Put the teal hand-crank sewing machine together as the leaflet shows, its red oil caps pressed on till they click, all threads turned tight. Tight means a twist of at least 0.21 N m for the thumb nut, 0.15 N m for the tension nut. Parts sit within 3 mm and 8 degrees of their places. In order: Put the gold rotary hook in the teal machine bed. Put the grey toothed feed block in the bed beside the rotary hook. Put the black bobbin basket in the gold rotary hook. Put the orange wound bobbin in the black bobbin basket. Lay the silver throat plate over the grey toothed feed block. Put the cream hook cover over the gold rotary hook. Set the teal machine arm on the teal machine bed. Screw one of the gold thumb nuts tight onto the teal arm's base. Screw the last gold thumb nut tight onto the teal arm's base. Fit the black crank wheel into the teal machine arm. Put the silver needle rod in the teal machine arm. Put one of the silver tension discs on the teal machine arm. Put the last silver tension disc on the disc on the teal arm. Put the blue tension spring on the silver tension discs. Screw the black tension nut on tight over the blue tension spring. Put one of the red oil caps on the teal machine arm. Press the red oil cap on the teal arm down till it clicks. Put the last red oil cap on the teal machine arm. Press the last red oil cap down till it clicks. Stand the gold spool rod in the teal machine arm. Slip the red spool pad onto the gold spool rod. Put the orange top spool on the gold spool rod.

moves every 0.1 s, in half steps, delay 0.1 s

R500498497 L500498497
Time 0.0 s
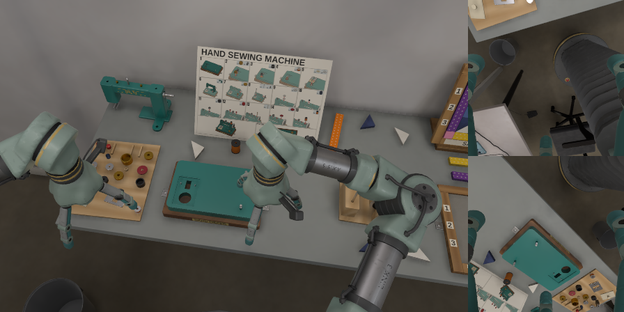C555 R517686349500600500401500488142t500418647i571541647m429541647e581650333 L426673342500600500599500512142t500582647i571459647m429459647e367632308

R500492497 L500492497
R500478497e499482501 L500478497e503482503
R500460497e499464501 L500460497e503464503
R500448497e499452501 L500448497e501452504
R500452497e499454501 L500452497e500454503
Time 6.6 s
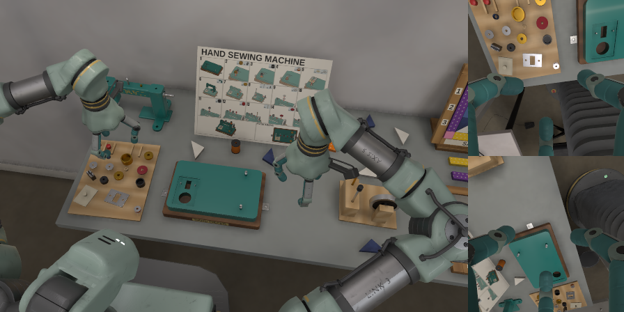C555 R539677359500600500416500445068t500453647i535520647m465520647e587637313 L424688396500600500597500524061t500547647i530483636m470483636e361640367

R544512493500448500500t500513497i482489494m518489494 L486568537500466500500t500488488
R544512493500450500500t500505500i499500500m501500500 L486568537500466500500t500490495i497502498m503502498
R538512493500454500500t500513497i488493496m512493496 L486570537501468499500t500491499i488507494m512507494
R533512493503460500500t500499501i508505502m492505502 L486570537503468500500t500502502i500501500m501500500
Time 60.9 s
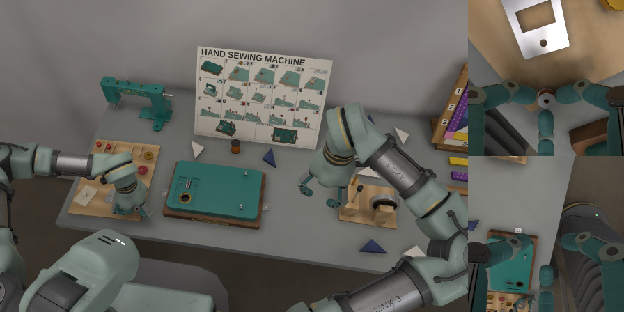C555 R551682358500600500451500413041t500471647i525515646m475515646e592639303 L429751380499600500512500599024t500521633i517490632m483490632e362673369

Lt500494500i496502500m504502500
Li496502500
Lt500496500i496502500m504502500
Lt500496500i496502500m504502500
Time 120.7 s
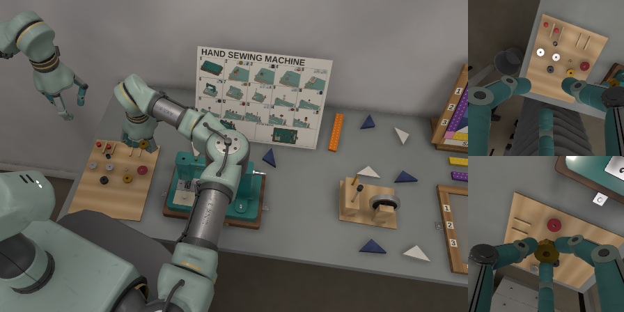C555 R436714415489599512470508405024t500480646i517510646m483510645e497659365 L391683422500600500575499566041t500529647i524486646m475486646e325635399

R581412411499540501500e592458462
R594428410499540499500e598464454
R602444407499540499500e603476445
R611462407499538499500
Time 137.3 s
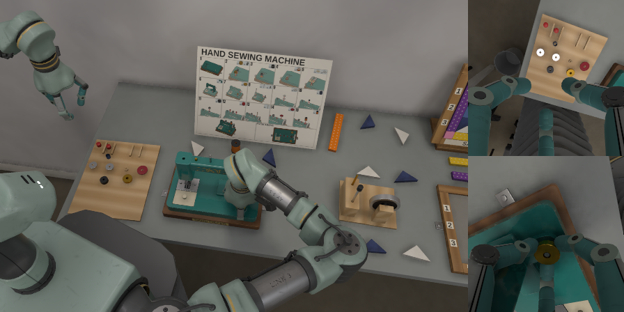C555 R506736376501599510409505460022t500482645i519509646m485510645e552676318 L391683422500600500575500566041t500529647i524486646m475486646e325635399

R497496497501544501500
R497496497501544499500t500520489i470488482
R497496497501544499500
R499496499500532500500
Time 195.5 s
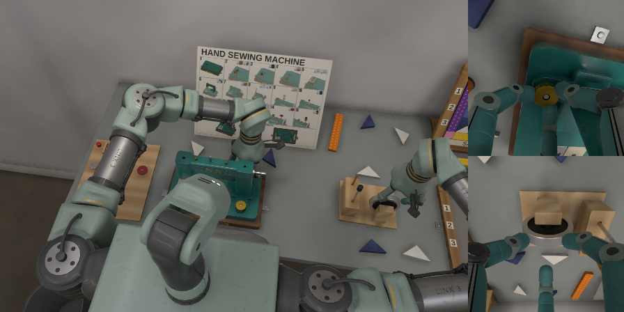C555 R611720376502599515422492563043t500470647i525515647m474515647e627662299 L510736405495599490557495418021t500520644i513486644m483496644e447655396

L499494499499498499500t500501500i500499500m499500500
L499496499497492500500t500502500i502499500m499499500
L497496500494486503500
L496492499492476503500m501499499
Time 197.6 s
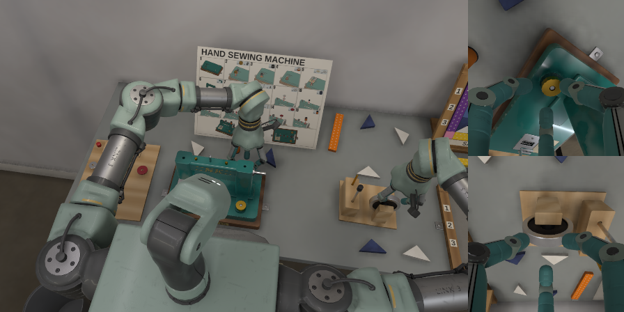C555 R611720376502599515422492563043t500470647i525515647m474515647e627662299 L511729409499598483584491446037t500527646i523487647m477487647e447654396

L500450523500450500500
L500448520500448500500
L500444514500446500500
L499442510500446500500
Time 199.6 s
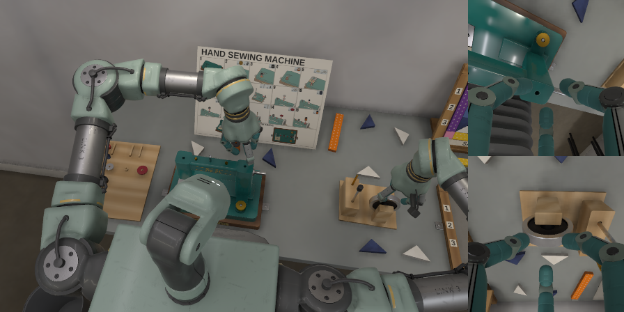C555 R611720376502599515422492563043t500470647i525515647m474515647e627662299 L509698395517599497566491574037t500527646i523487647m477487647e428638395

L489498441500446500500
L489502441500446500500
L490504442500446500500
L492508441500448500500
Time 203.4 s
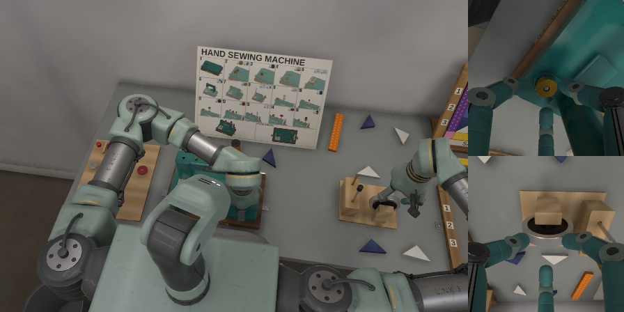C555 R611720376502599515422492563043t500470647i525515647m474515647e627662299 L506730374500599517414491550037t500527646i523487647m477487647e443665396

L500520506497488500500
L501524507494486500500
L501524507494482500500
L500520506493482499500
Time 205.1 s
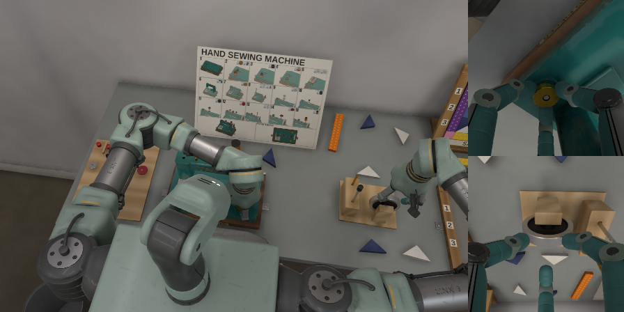C555 R611720376502599515422492563043t500470647i525515647m474515647e627662299 L506736376498599511407494536023t500520646i517490645m484490646e442672396

L497496497500514500500i473516482m527516481
L497496497500520500500i473517481m526517481
L497496497500522500500
L497496497500522500500
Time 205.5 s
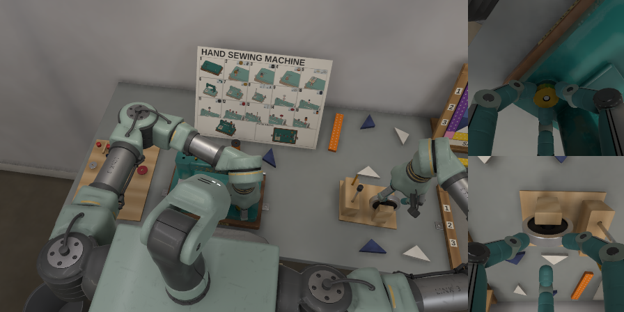C555 R611720376502599515422492563043t500470647i525515647m474515647e627662299 L506736376499599511410494542022t500519645i516489645m484491645e442671396

L497496500500522500500
L497494500501522499500i476518482
L497494500501522499500
L497494500501524499500i478520483m529513481
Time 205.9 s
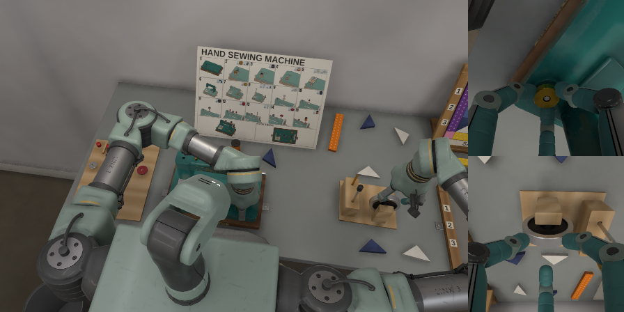C555 R611720376502599515422492563043t500470647i525515647m474515647e627662299 L506736376500599511415494553022t500519645i514488645m483492645e442670396

L497496500500524500500
L497496500500524500500
L497494500500524500500t500478488i480522483m529511481
L500494500501524499500
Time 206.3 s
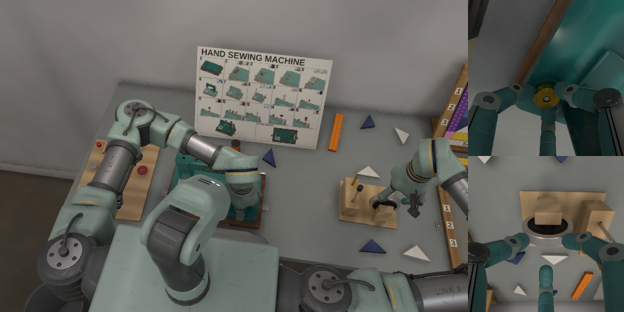C555 R611720376502599515422492563043t500470647i525515647m474515647e627662299 L506736376501599511422494562022t500519645i513487645m482493646e441669396

L500494500501524499500t500479488i482524483m530510481
L500494500501524499500
L500494500500524500500i483526483m531508481
L500494500500526500500t499478488i483528483
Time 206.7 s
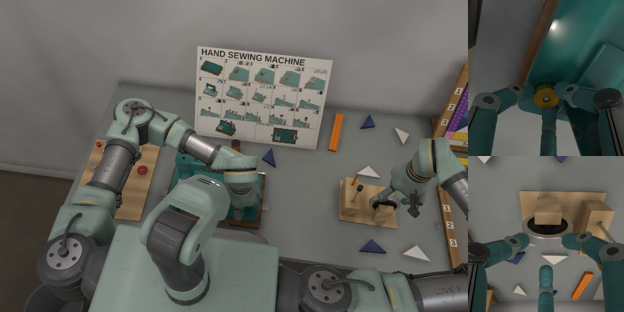C555 R611720376502599515422492563043t500470647i525515647m474515647e627662299 L506736376503599511430494571022t500519645i512486645m482494645e440668396

L500494500501526499500i483529482m533507480
L500494500501526499500t499477487i483530481
L499496499501524499500
L497496497500518500500t499476487i483532481m531505482
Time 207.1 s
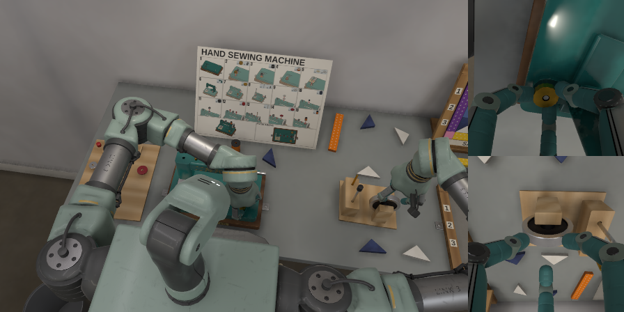C555 R611720376502599515422492563043t500470647i525515647m474515647e627662299 L507736376505599510439495579021t500520645i514485645m485495645e440668397

Lt499477487i482533480m528503483
Lt499477487i483533480m527502484
Lt499478488i484534481m526501485
Lt499478488m526500486
hold
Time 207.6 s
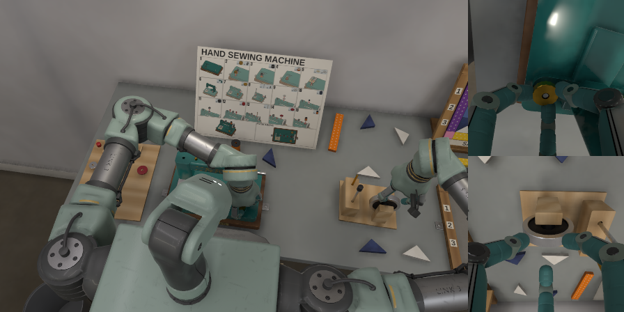C555 R611720376502599515422492563043t500470647i525515647m474515647e627662299 L507736376505599510443495582021t500520645i515485645m486495645e439667397

Lt499483492i486526487m519503490
Lt500494498i494507497m507500498
L492498497503498500500t500501500i501500500m499500500
L493498496504492499500t500502500i502499500m498499500
L493498496507484499500t500503500i504500500m498499500
L496498496506474500500m499499499
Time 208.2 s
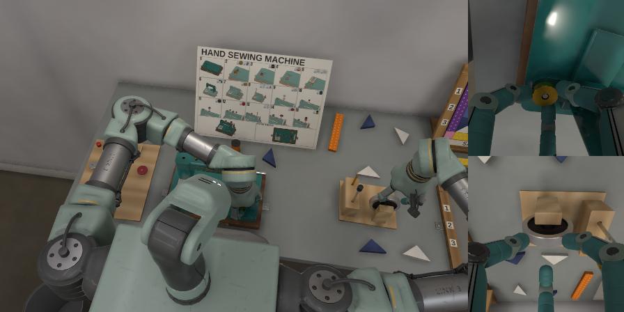C555 R611720376502599515422492563043t500470647i525515647m474515647e627662299 L507736376505599511442494581026t500522646i515483646m483494646e439667397

L497498497503462500500
L500498497500454500500t500499500m501500499
L499498499500450500500
L499498499500448500500m502501499
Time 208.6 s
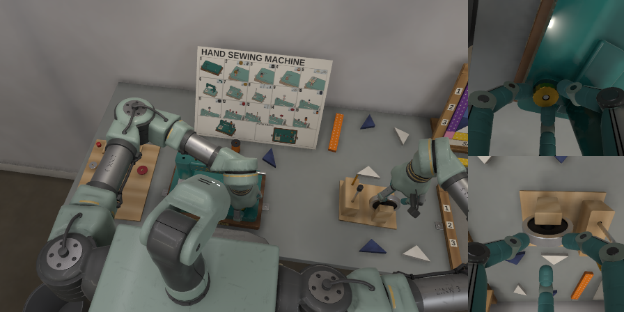C555 R611720376502599515422492563043t500470647i525515647m474515647e627662299 L506736376503599513427493568029t500523646i518483646m482492645e441668396

L497498497500448500500t500500499i499500500
L497498497497450500500
L499498499496456499500m502502499
L497498500496468499500m502503499
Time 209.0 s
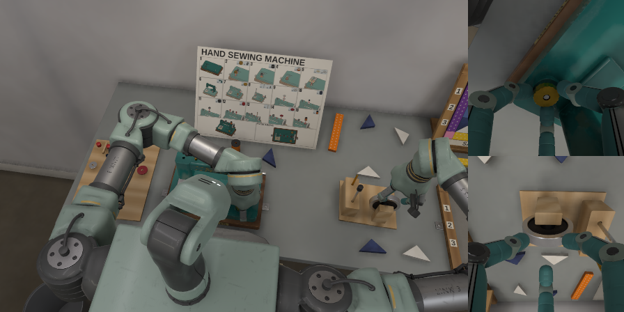C555 R611720376502599515422492563043t500470647i525515647m474515647e627662299 L506736376499599513411493546028t500523645i517483646m482491645e442670396

hold
Lm502504499
Lt500499501i501506501m499498501
Lt500498502i500507501m498496502
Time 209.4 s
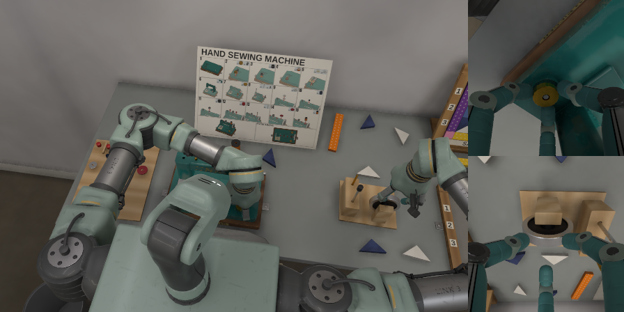C555 R611720376502599515422492563043t500470647i525515647m474515647e627662299 L506736376498599511407494536028t500523645i517484646m482493645e442672396

Lt500498501
Li500502500m500498501
Lt500493496i489507494m512506494
Lt500488494i484510490m518510491
Lt500490495i485510492m515508492
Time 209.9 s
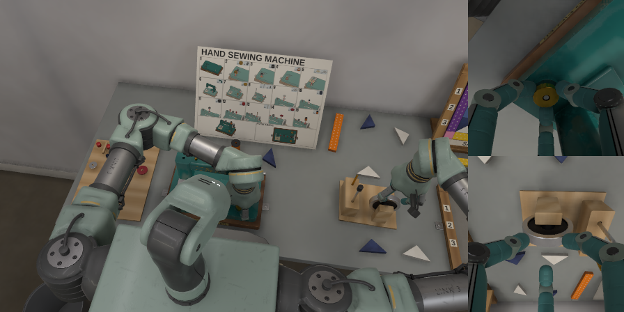C555 R611720376502599515422492563043t500470647i525515647m474515647e627662299 L506736376498599511407494536024t500520646i517489646m483490646e442672396

L499496499500506500500t500487494i482511490m517510491
L497496497500514500500t500484492i478514486m521512487
L497496497500520500500t500482491i476515485m523513486
L497496497500522500500i477515485
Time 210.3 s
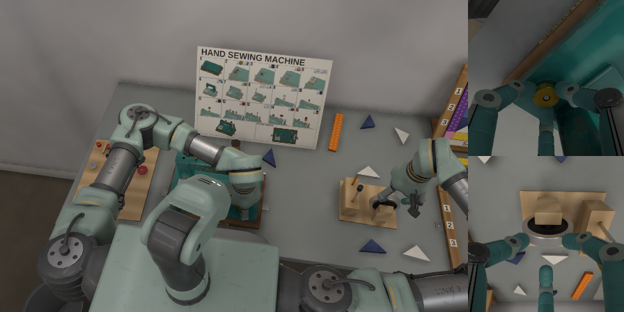C555 R611720376502599515422492563043t500470647i525515647m474515647e627662299 L506736376499599511408494540023t500520645i516489646m483491645e442672396

L499496499500522500500m522512486
L497496500500522500500t500483491i480515486
L497494500500522500500t500480490i478517484m525513484
L497494500501522499500t500478488i475520481m528514481
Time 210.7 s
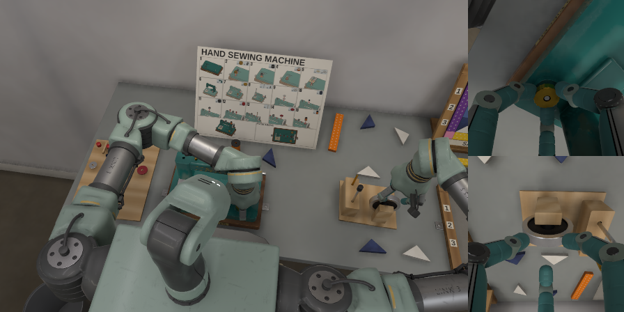C555 R611720376502599515422492563043t500470647i525515647m474515647e627662299 L506736376500599511414494550022t500520645i514488645m483492645e442671396

L497494500501524499500t500476486i473522478m532515478
L497496500501524499500i474523478m532514478
L499494501500524500500i475523478m532513478
L499494501500524500500i476524479
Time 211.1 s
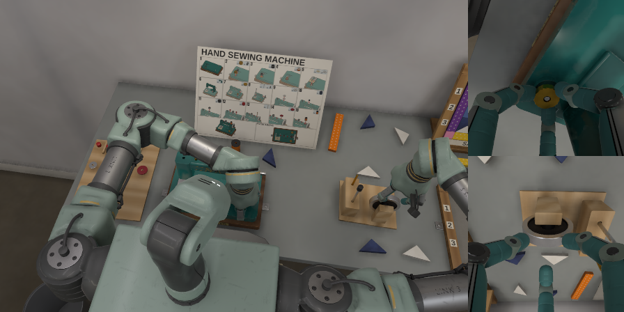C555 R611720376502599515422492563043t500470647i525515647m474515647e627662299 L506736376501599511420494560022t500519645i513487645m482493645e441670396

L500494500500524500500
L500494500501524499500i477527478m534512477
L500494500501524499500
L500494500501524499500i478529478m535510477
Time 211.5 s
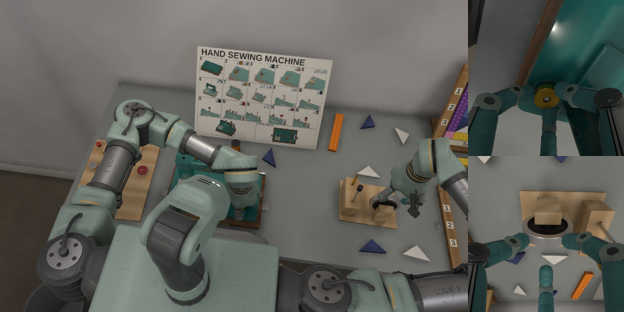C555 R611720376502599515422492563043t500470647i525515647m474515647e627662299 L506736376502599510428495569022t500519645i512485645m482495645e440669396

L500494500503526500500i479530478m535509477
L500494500503526500500i480531477
L500494500501526499500
L500494500501526499500t499476487i481534477m535507478
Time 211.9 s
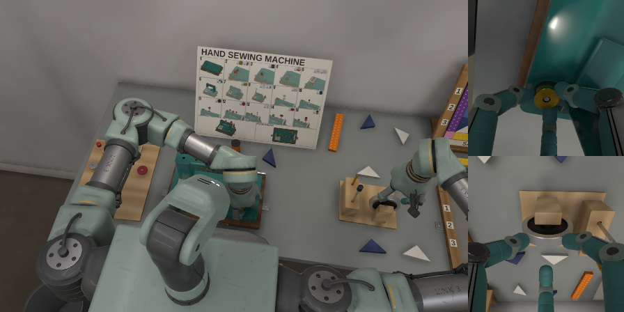C555 R611720376502599515422492563043t500470647i525515647m474515647e627662299 L506736376503599510436494577022t500520645i511484645m482495645e440668396

Lt499475486m535506478
Lt499475486i480536476m533504480
Lt499476486m530503481
Li480536476m529502482
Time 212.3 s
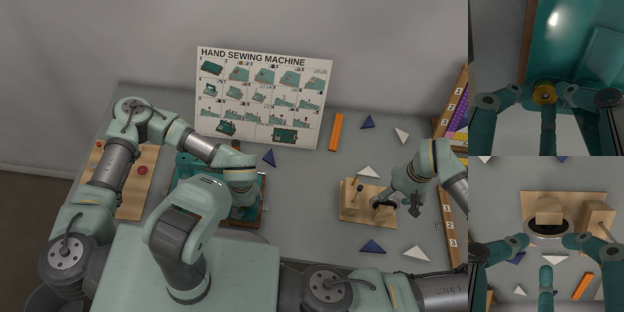C555 R611720376502599515422492563043t500470647i525515647m474515647e627662299 L507736376505599510443495582020t500520645i514484646m486496644e439668397

Lt499477487i481536476m528501483
Lt499477487i482537477m527501484
Lt499482491i484530483m520504488
R494500494 L492496497501500501500t500494497i493509496m507501497
R490506490500502500500 L492496497501498501500t500501500i500499500m499500500
R489518489501502499500 L493496496503492500500t500502500i502499500m498499500
R489524491501504499500 L494496494507486499500t500503500i503499500
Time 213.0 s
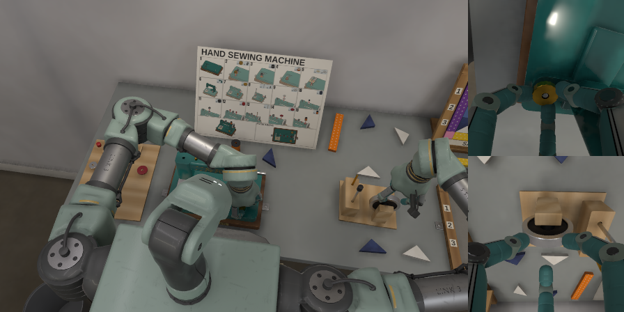C555 R611720376502599515422492563043t500470647i525515647m474515647e627662299 L507736376505599510443495582023t500521645i514483646m485494645e439668397

R493526496 L496492496508474497500
R496522499 L497490494511468497500i502501500m501500499
R497520500 L497486494508468497500t500499500
R499514501t500505500i496498500m504498500 L497484492506476497500t500498500
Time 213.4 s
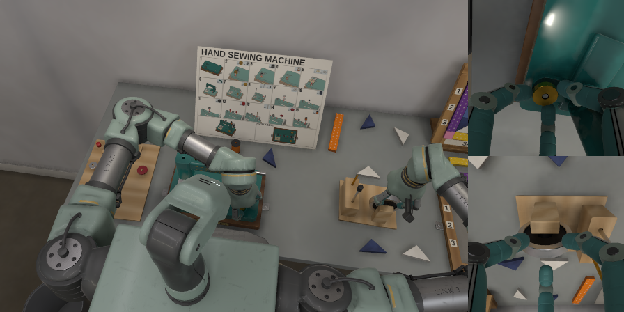C555 R610724375503599515423492564043t500470647i525515647m474515647e627663298 L506735376505599514435492575028t500523645i516482646m482493645e440667396

R497510500t500513500i489494500m510494500 L497478489503478500500
R497506500m510494500 L496474487500478500500t500501500i503500500m497497500
Rt500504498i495497498m505497498 L489468483500480500500t500503501i504502501m495495502
Rt500504497i493495496m508495496 L480462480t500504501i505502500m495495502
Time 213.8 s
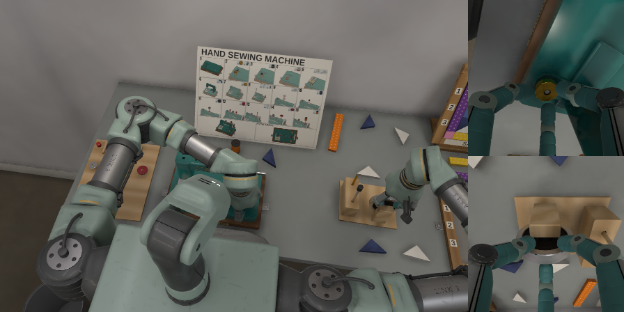C555 R610727376503599515424492564026t500480647i518511647m481511647e627664299 L506733375503598517425491566027t500522645i517483646m483493644e442666396

Rt500505496i491495494m510494494 L456452479i504503500m496496502e476464504
Rt500502499i496498498m506497497 L429442480497496500500
Rt500502499i497499498m506496497 L398438488
Ri497500499m507496497 L376440497494498500500t500501500m499499500
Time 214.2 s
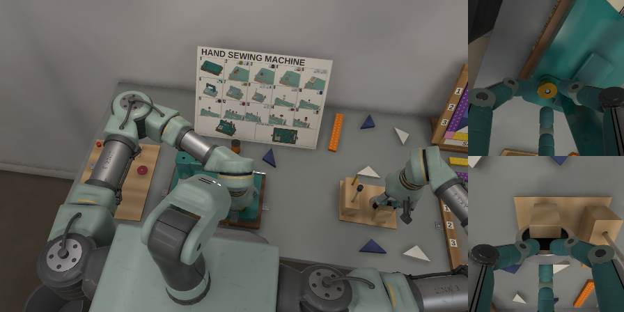C555 R610727376503599515424492564018t500483644i513506643m483510645e627664299 L501726372502598517421491561035t500525646i522486646m478488646e439662397

R497496497t500503500i496499499m508495497 L360446510
Rt500503499 L351454518493500501500
L349464526494500503500
Rt500503499i496499499m509495496 L349472532494500503500
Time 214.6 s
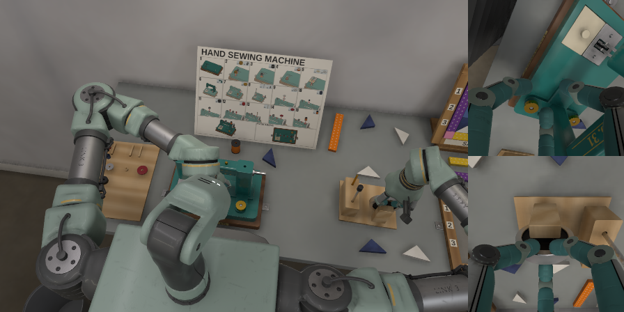C555 R610727376503599515424492564018t500483645i513506644m482510646e627664299 L481718373503599515421493561036t500526646i523487646m477487647e418656397

L350478536494498503500
L351482541493498501500
L353488545
L353494548494498500500
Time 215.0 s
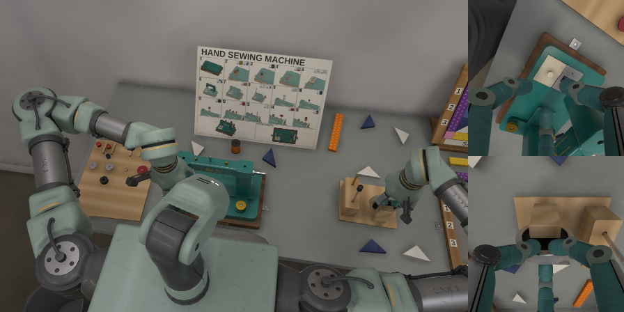C555 R610727376503599515424492564017t500484644i512505644m482510646e627664299 L458714379502599511421494561037t500526646i523487646m477487647e389653389

L353500551496498501500e363496394
L353504553496498501500e382496392
L356510556496500501500
L357516560496500501500
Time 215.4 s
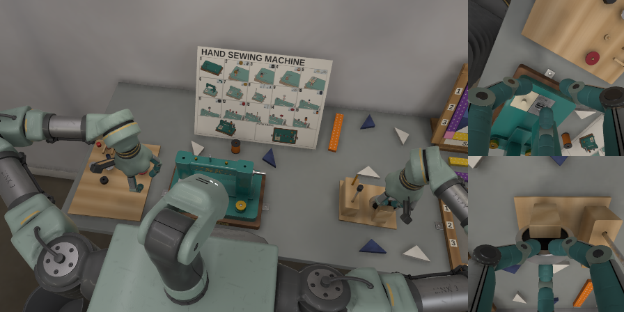C555 R610727376503599515424492564017t500484645i512505644m482510646e627664299 L436714387501600508420496560037t500526646i523487646m477487647e365653372

L360524563494500503500
Rt500503499i496500498m510495496 L363530566494500503500
Rt500504498i495499497m511494495 L368538569494500503500
Rt500505498i493498497m513493494 L373548573496498501500
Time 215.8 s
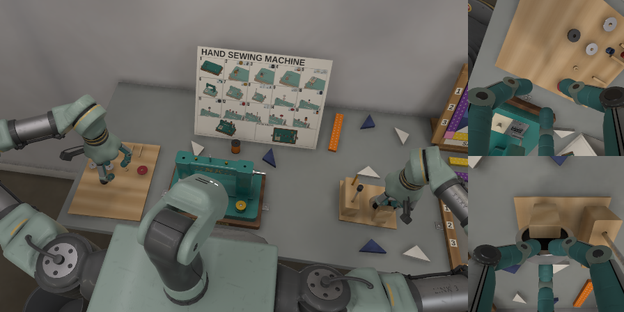C555 R610727376503599515424492564016t500484644i512505644m482510646e627664299 L414717397501600505420498560037t500526646i523487646m477487647e353654358

Rt500502499i497500499m509495496 L382560575496498501500
L395572576496498501500
L418578570
L440580562
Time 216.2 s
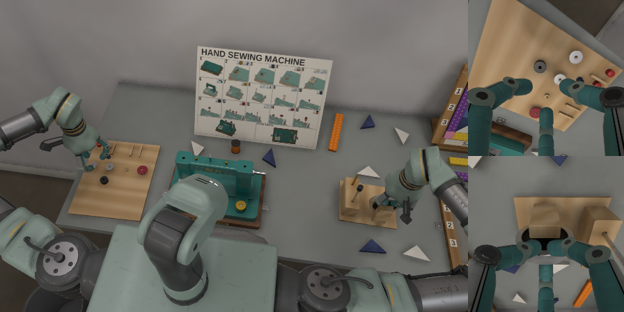C555 R610727376503599515424492564015t500485644i511504643m482510646e627664299 L395726409501600502420500559037t500526646i523487646m477487647e350658354

L465566547499500501500
L482548532
L491526517
L499512507
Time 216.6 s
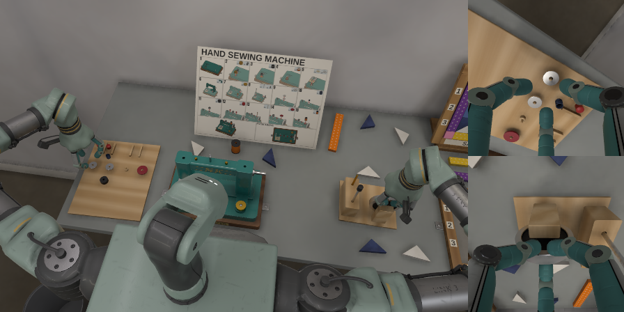C555 R609727376503599515424492564015t500485644i511504643m482510646e627664299 L388737418500600500419500559037t500526646i523487646m477487647e353662358

hold
hold
hold
hold
hold
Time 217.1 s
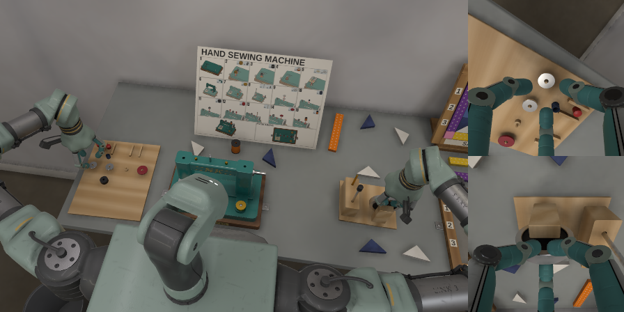C555 R610727376503599515424492564015t500485644i511504643m483510646e627664299 L387739419500600500419500559037t500526646i523487646m477487647e354662359

hold
L501496499
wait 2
R500496503504502499500
R501496510507504499500 L500498497
R503496517510506499500
R503496523
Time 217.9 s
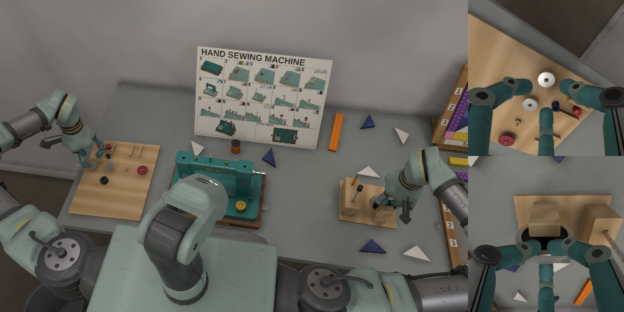C555 R610727377503598517424492565015t500485644i511504643m483510646e627664299 L388739419500600500419500559037t500526646i523487646m477487647e354662359

R503498525507504499500
R503496528
R504496530m508494496
R504496527
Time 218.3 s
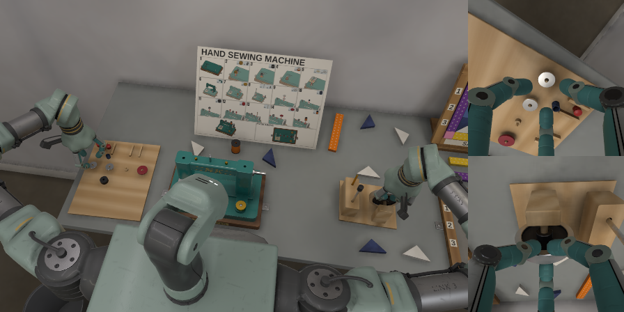C555 R610727381504598520426490566015t500485644i512504643m483510646e626665300 L388739419500600500419500559037t500526646i523487646m477487647e354662359

R503496520500500500500i496502499
hold
hold
hold
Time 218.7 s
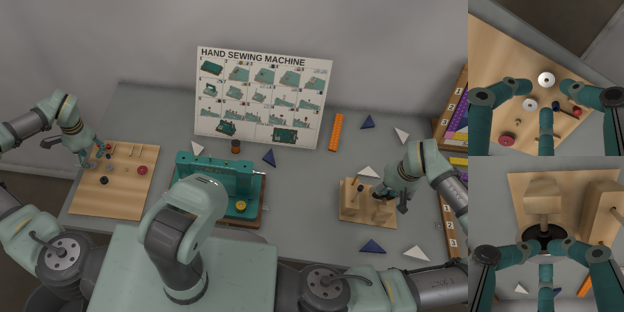C555 R611727384504598520426490566015t500485644i511504643m483510646e626666304 L388739419500600500419500559037t500526646i523487646m477487647e354662359

hold
hold
R500490506
R501482513
R501468518500494500500
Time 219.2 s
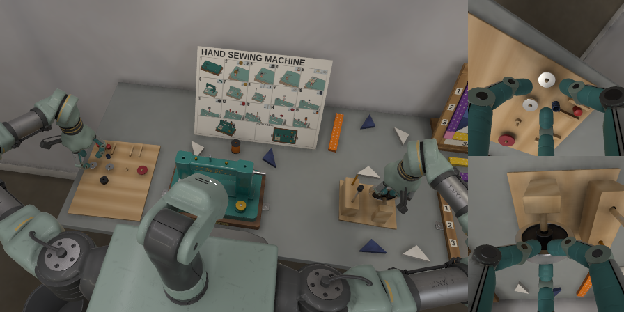C555 R611727384504598520426490566015t500485644i511504643m483510646e626666304 L388739419500600500419500559037t500526646i523487646m477487647e354662359

R499458521500488500500
R497452520500478500500m509494496
R494454520500468500500t500504499i495500498m510493495
R493458518500458500500t500505498i493500497m512493494
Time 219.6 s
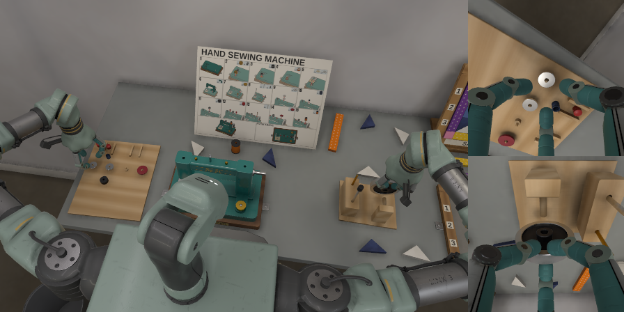C555 R611722388503598520422490562015t500485644i511504643m483510646e625665307 L388739419500600500419500559037t500526646i523487646m477487647e354662359

R491462517501452501500i493499497m512492494
R490464516501448501500t500506497i492499496m514491493
R490464516503448500500i492499497
R489464517500446500500
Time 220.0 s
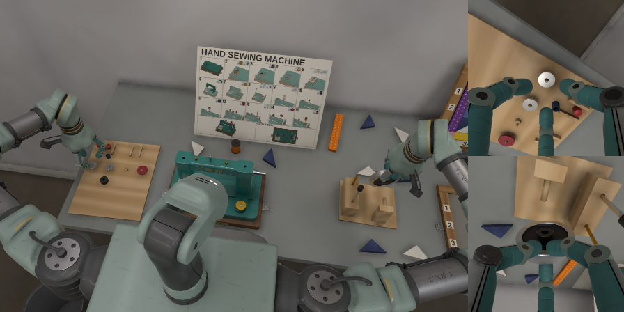C555 R610716391498598520410489542014t500486644i511503643m483510646e625663310 L388739419500600500419500559037t500526646i523487646m477487647e354662359

R487464516500448500500t500505498
R484464516500446500500i492501497
R483464514501446501500
R483464514501446501500
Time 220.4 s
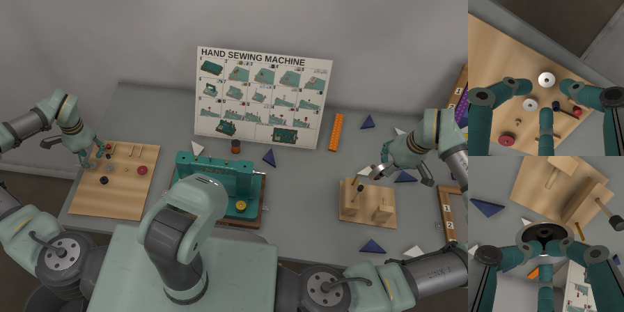C555 R608711394492598519402489515013t500487644i510502643m483510646e624662313 L388739419500600500419500559037t500526646i523487646m477487647e354662359

R482466513501446501500m515491492
R480466511503448500500
R476468513503446500500
R475468511503448500500
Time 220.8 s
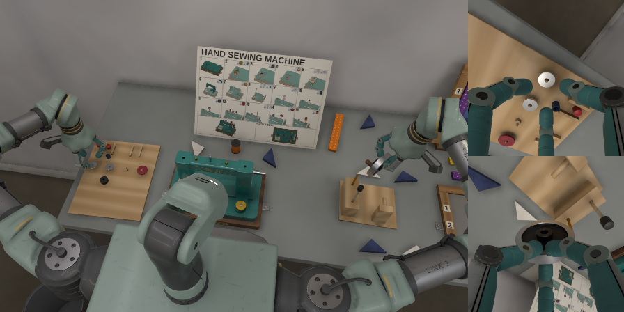C555 R605706396486598516402488482013t500487644i510502643m483510646e623659318 L388739419500600500419500559037t500526646i523487646m477487647e354662359

R473470510500446500500i492502497
R472470508500446500500
R470472507500446500500
R469474508501446501500
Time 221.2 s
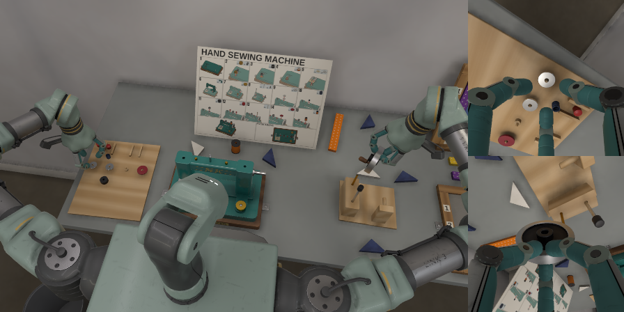C555 R601702398482598512410489458013t500487644i510503643m483510646e622657322 L388739419500600500419500559037t500526646i523487646m477487647e354662359

R469476506501448501500
R466476506501448501500
R466478503501448501500
R463478503501446501500
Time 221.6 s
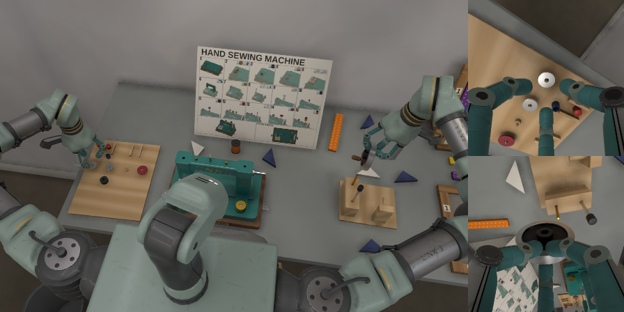C555 R596698399478597506428488432013t500487644i510503643m483510646e619654328 L388739419500600500419500559037t500526646i523487646m477487647e354662359

R465482501501446501500
R465482501503446500500
R463484500503446500500
R462484498503446500500
